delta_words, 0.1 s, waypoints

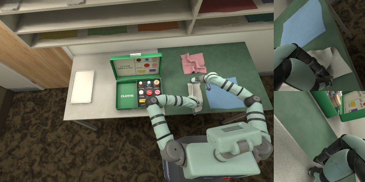R 400 1160 564, 2 97 26, -98 -3 21, 0, tips 13 29 103, 17 38 104, 4 36 104. L 380 1156 341, -12 99 -5, -90 -13 -41, 0, tips 13 -26 104, 17 -37 104, 3 -36 104. Base. Camera 1209, -7 92 39, 100 7 0

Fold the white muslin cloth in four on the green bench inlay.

R down 1 away 1 tipaway 0t503526488i498482490m501492495 L near 2 tipright 1t503470487i497517491m501507496 B500499500
